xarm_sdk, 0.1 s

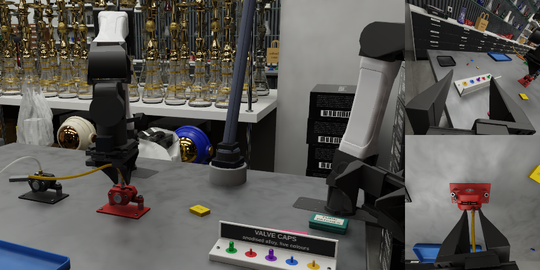R 296 -112 78, 1 -1 -100, -33 94 -1, 23. L 266 352 127, 86 -49 -13, -47 -87 15, 75. Camera 918 412 363, -86 -46 -23, -47 88 0
right.set_servo_cartesian([296.2, -111.8, 78.0, -179.6, 0.2, -160.7])
right.set_gripper_position(259)
left.set_servo_cartesian([265.7, 352.2, 126.8, 129.4, -78.5, 21.5])
left.set_gripper_position(850)

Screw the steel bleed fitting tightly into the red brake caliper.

right.set_servo_cartesian([296.0, -112.1, 77.5, -179.4, 0.2, -136.5])
left.set_servo_cartesian([265.7, 352.1, 126.9, 129.5, -78.6, 21.3])
